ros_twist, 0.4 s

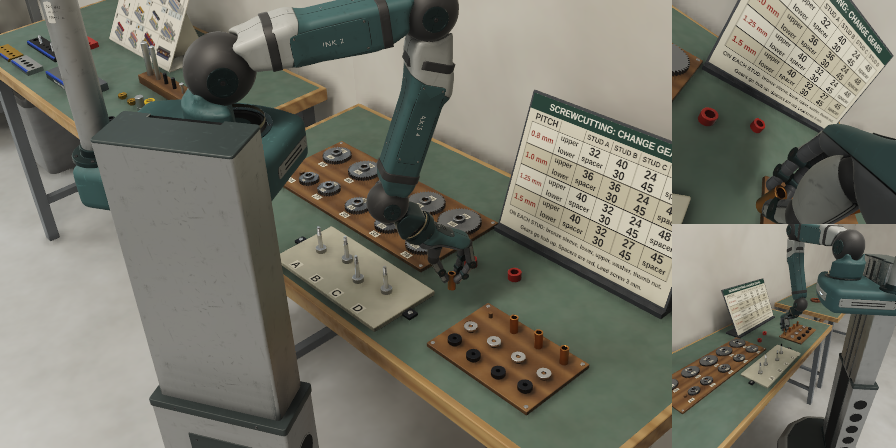R 270 -305 84, 1 -2 -100, 54 -84 2, 6, tips 16 35 124, 24 57 126, 5 55 125. Base. Camera -1077 -696 1173, 75 35 -56, 36 -93 -9

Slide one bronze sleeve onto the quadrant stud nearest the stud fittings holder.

twist: {linear: {x: 0.023, y: 0.219, z: 0.053}, angular: {x: -0.01, y: 0.00, z: 0.47}}
gripper: {position: 0.000}
thumb: {thumb_x: 0.000, thumb_y: 0.000, thumb_z: 0.000}
index: {index_x: 0.001, index_y: -0.002, index_z: -0.001}
middle: {middle_x: 0.000, middle_y: 0.000, middle_z: 0.000}
cmd_vel: {linear: {x: 0.000, y: 0.000}, angular: {z: 0.000}}
